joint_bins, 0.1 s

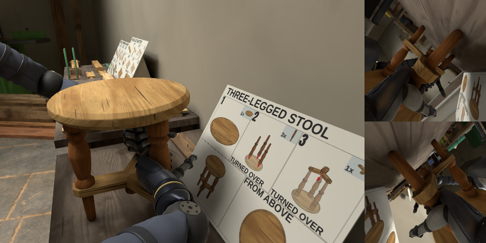R joints 10 50 -31 92 149 -57 153, 492 -174 147, 75 64 12, -63 76 -14, 27, tips 23 -6 125, 20 37 85, 6 36 88, -10 31 88, -22 44 107. L joints 48 18 -72 66 149 -64 154, 494 -110 147, 30 -95 12, 94 32 14, 26, tips 12 3 125, 20 -37 86, 5 -38 89, -9 -33 90, -21 -37 91. Torso joints 697. Base. Camera 260 -635 437, 47 80 -37, 86 -51 -2

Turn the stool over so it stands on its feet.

128 128 128 128 128 128 128 182 126 128 127 128 130 129 128 131 129 128 134 130 127 131 128 128 128 128 128 128 128 128 181 128 129 128 128 123 130 128 123 130 128 125 129 126 122 130 128 128 128 128
